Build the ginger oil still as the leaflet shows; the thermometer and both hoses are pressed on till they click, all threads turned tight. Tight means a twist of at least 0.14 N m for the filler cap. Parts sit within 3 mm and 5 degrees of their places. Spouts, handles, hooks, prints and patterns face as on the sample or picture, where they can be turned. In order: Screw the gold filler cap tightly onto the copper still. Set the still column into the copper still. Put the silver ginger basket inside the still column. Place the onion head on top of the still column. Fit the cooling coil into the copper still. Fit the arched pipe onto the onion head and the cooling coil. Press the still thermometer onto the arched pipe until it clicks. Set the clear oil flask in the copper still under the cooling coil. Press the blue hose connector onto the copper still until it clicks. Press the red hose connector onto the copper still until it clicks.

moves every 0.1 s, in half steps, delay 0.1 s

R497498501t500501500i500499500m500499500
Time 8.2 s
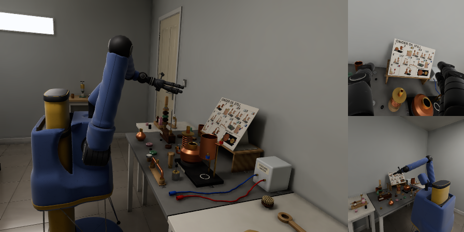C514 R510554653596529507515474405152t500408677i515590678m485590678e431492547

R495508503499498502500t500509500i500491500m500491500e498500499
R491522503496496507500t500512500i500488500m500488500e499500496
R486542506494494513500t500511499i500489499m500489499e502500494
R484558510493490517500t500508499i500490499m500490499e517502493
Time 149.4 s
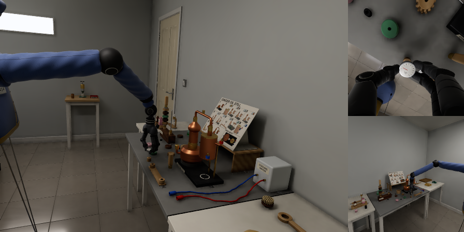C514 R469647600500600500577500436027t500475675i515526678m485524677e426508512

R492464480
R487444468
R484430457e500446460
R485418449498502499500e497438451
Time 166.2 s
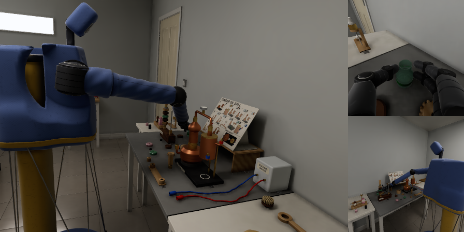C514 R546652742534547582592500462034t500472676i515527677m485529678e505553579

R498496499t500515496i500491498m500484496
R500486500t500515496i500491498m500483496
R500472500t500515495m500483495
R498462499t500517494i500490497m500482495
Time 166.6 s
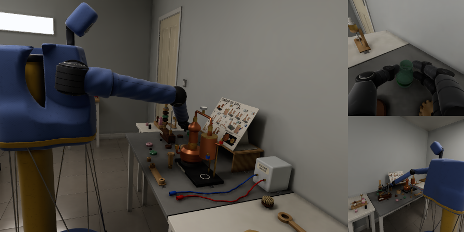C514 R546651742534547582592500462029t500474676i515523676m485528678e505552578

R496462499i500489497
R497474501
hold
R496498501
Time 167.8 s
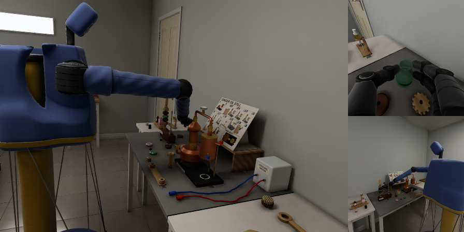C514 R546639735537547580591500459029t500474676i515522677m485528678e512540569

R497446419498512499500
R495446418497512501500
R497446419497512501500
R497448419500512500500
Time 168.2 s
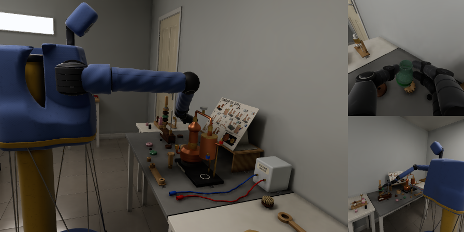C514 R546627715544547576586500450029t500474676i515522677m485528678e519528554

R497452430500512500500
R498460441498510499500
R499470458498508499500
R497480472
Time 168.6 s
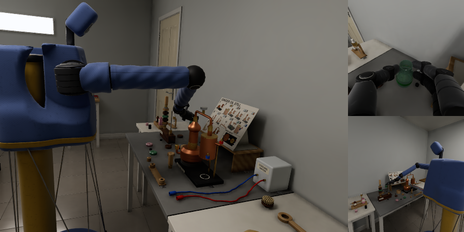C514 R546617699551547572582500443029t500474676i515522677m485528678e523520541

R498488487
hold
R497498501
hold
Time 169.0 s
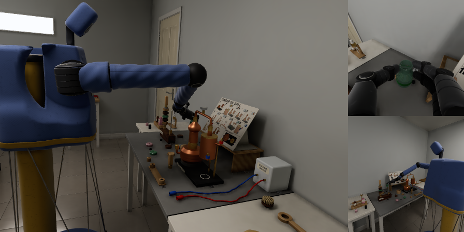C514 R546615695552547571581500441029t500474676i515522677m485528678e524518538

R496498501500502500500
B496498500
B489494500
R496494499 B481490501
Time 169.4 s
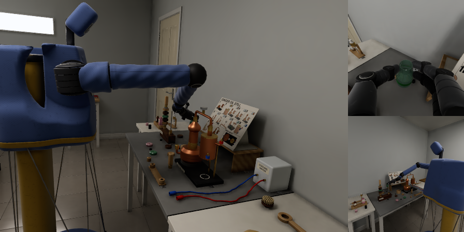C514 R545615694552548571580500441029t500474676i515522677m485528678e524518537

B473486501
B465481501
B458478501
B452475501
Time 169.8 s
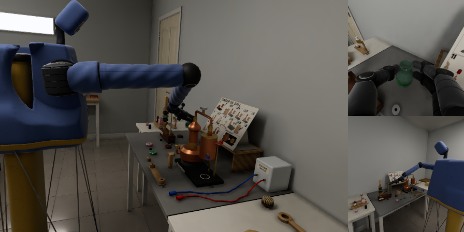C514 R536615686552547571581500441029t500474676i515522677m485528678e515518528

B448473500
B444470501
B440468501
B438468501
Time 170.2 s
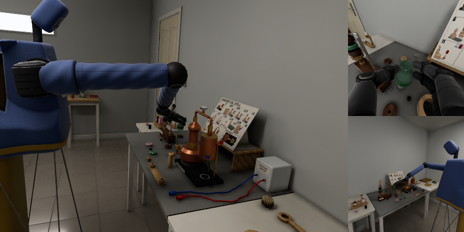C514 R517615665552547571581500441029t500474676i515522677m485528678e499518510

Ri500489496 B438468501
B438467501
B439468501
B443470501
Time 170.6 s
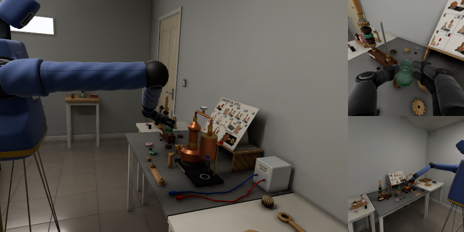C514 R496615643552547571581500441029t500474676i515522677m485528678e478518488

B446472501
B451474501
B457477500
B463481500
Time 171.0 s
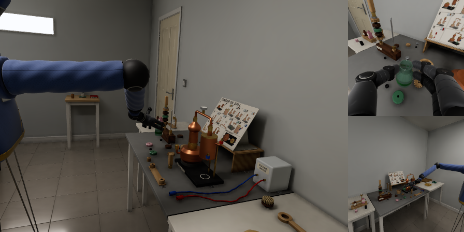C514 R478615625552547571581500441029t500474676i515522677m485528678e461519469

B470485500
B478489501
B487493501
B494497500
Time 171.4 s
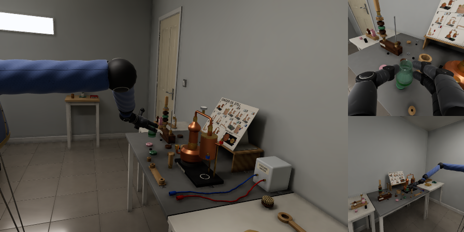C514 R469615615552547571581500442029t500474676i515522677m485528678e451519459

hold
hold
hold
hold
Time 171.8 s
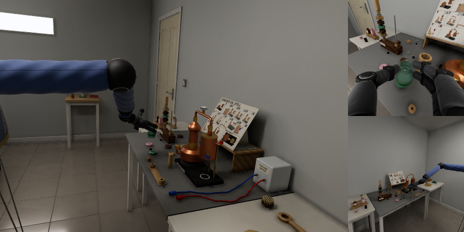C514 R469615615552548571581500441029t500474676i515522677m485528678e449519457

R499500483500504500500
R508506465500508500500
R515512444500514500500
R518516426498518499500
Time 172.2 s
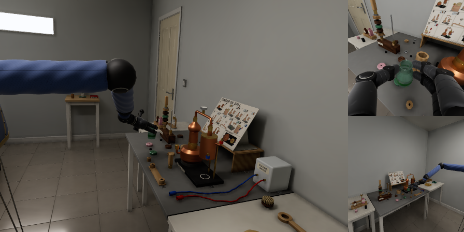C514 R470616609554547569579500438029t500474676i515522677m485528678e450519455

R521520412498520499500
R523522406498522499500
R526522403498524499500
R530522405498524499500
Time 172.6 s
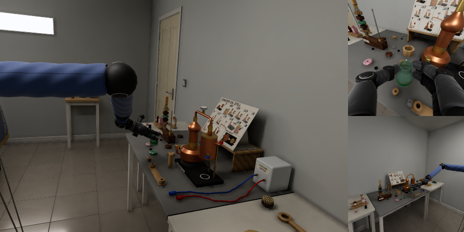C514 R475620592563548561570499429029t500474676i515522677m485528678e453521444

R539522410497524501500
R548524415497526501500
R556524420498526499500
R567524426498526499500
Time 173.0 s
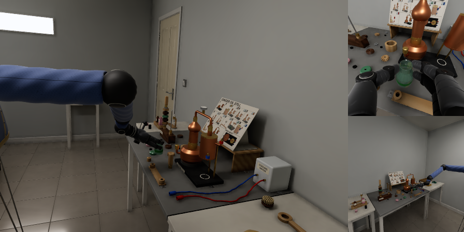C514 R484625572572549549556499417029t500474676i515522677m485528678e454527433

R575522434498526499500
R581522441498524499500
R584520446498524499500
R583522448498524499500
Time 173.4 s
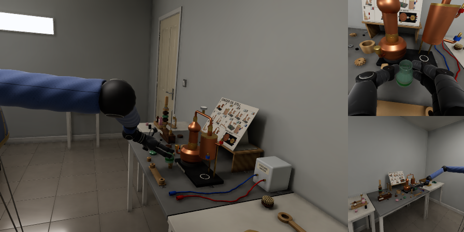C514 R500630557580549535541498409029t500474676i515522677m485528678e455534426

R582520451498522499500
R578520457498520499500
R565524469500516500500
R553524486500510500500
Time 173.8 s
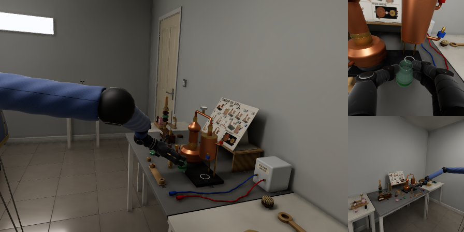C514 R521636544585549520524497403029t500474676i515522677m485528678e455540424

R539522498
R525518502
R511510504
R503502503
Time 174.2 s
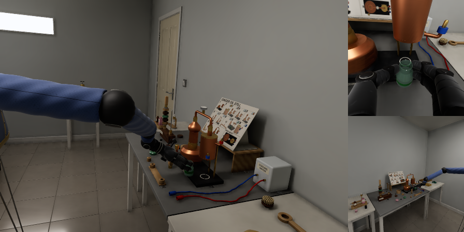C514 R529641543585550517521497402029t500474676i515522677m485528678e454542427

hold
hold
hold
R513500504
R529504508i500488495
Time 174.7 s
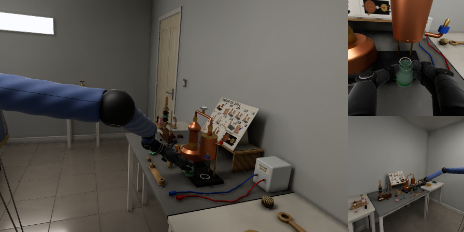C514 R530642544585549517521497402029t500474676i515522677m485528678e454542427

R543506510500502500500
R551506511
R553502512
R549500512
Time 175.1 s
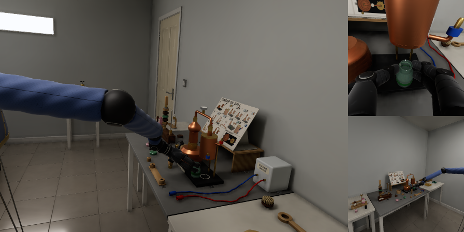C514 R540644546585550516520497402028t500474676i515522676m485527678e454542432

R547498510
R543498510
R533498509
R520502504
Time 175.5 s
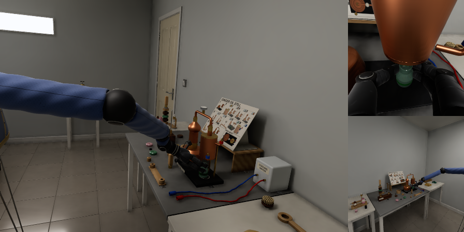C514 R551645548585550516520497402028t500474676i515522676m485527678e453543437

R508504501
R500504500
R497502501
hold
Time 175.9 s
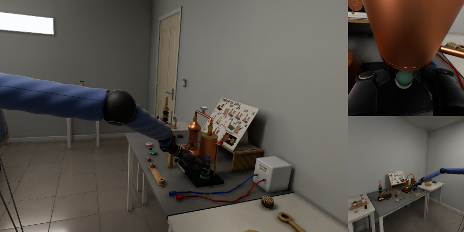C514 R553646548585550516520497402028t500474676i515522676m485527678e453544439

hold
Rt500509497i500494498m500491497
Rt500499500i500499500m500499500
Rt500499500i500501500m500501500
Rt500498500i500503500m500503500
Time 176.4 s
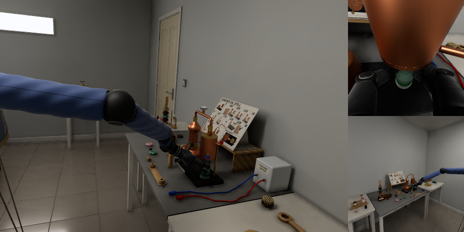C514 R553646548585550516520497402029t500473676i515522676m485528678e453544439

Rt500497500i500504500m500504500
Rt500497500i500504500m500504500
Rt500497500
Ri500503501m500501500
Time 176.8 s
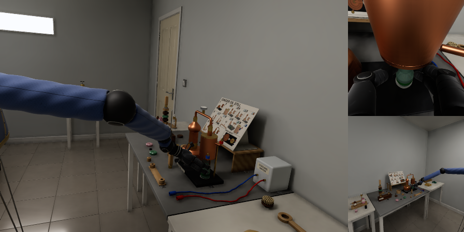C514 R553647548585550516520497402038t500469676i515526677m485532678e453544439

Ri500504501
Rt500499500i500504501
R492496499t500493500i500509501m500506500e499514497
R478494497
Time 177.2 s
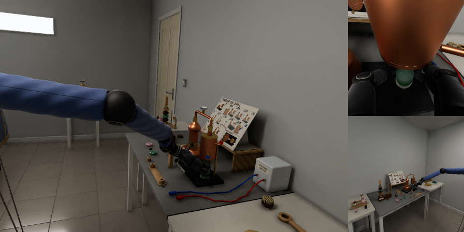C514 R553646548585550516520497402043t500467676i515531678m485533678e453544439

R460492493
R442488491i500503500
R430488487498500499500
R426486488
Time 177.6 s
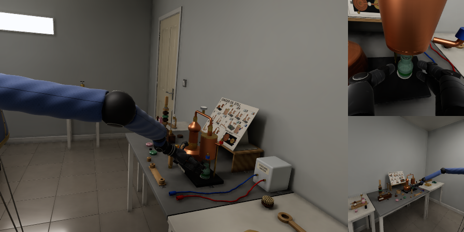C514 R543645546585549517521497402055t500460677i515538678m485539678e454544434

R432486488
R446488492
R463492496
hold
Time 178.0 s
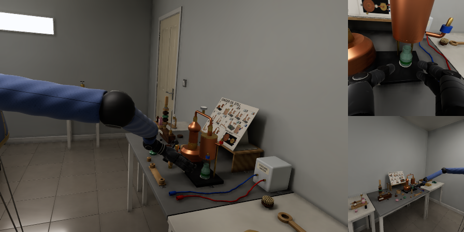C514 R530643544585549517521497402056t500460677i515539678m485539678e454543428

hold
hold
hold
Rt500497501i500503501m500502501
Rt500484504i500515503m500515503
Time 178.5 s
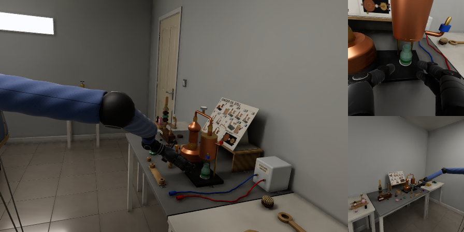C514 R530643544585549516521497402056t500460677i515539678m485539678e454543428

Rt500471505i500533504m500529504
Rt500460501i500538501m500542500
Rt500466496i500535496m500537496
Rt500480496i500522496
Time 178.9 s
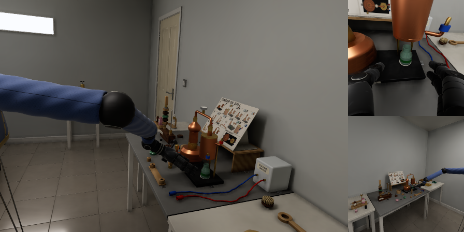C514 R530643544585550516521497402128t500424681i515574682m485575682e454543428

Rt500489497i500511497
hold
Rt500497499
R495496496499500504500t500508500i500492500m500491500
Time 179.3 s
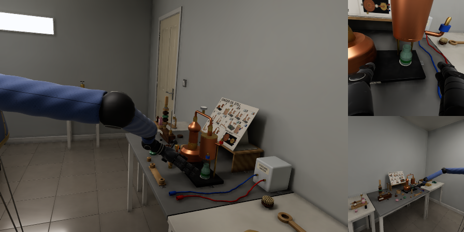C514 R530643544585550516521497402152t500408677i515590678m485590678e454543428

R491494489497498508500t500512500i500488500m500488500
R487490481495496515500t500511500i500489500m500489500
R484486473493494521500t500508499i500490499m500489499
R482482465491494527500t500506499i500490499m500489499
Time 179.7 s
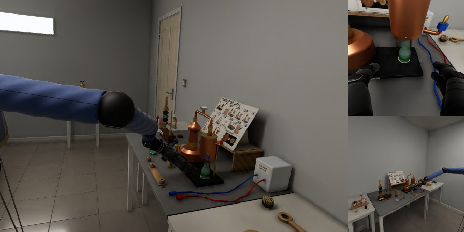C514 R528642541582555517522496403136t500420677i515578679m485578678e454542424

R480484459490492530500t500506500i500489500m500489500
R476484458489492532500t500506500i500488500m500487500
R476484458487492533500t500507500i500488500m500487500
R479488457487492533500t500508500i500488500m500488500
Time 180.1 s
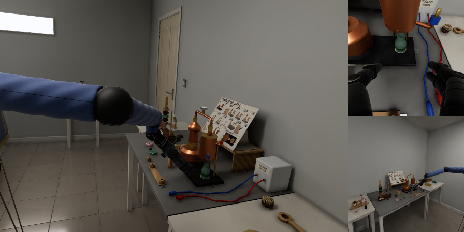C514 R523640532566574516530495405111t500429677i515563678m485562678e455538415

R478496459489492534500t500509500i500488500m500487500
R479504457489492534500t500509500i500489500m500495500
R479508457487492533500t500509500i500495500m500495500
R478514459487492533500t500510500i500496500m500497500
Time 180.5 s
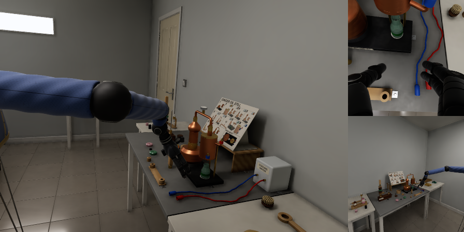C514 R518640522545588513537495407087t500439677i515549678m485550678e455533410

R478520459489492534500t500510500
R478526459489492534500t500498500i500499500m500499500
R478528459487492533500t500503500i500495500m500494500
R479528461488492530500t500503500i500499500m500499500
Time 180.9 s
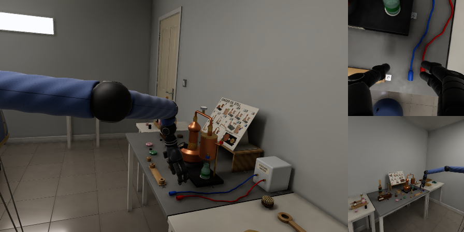C514 R513646513522597507543497410079t500446677i515547678m485547678e455533410

R480524466490492528500e502506530
R484520472492494523500i500500499m500501500e504498533
R489510484493496515500t500509498i500494499m500494499e500490532
R491504490495498509500t500502499i500501500m500501500e501488528
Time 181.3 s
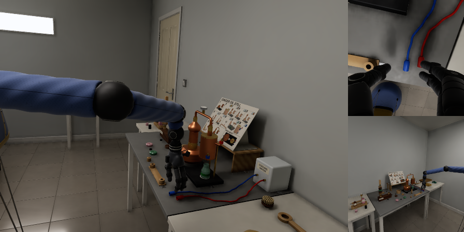C514 R509651506503600502548500412072t500451677i515545678m485546678e455533414

R496500494e502488520
R499498497t500497501e502492513
hold
hold
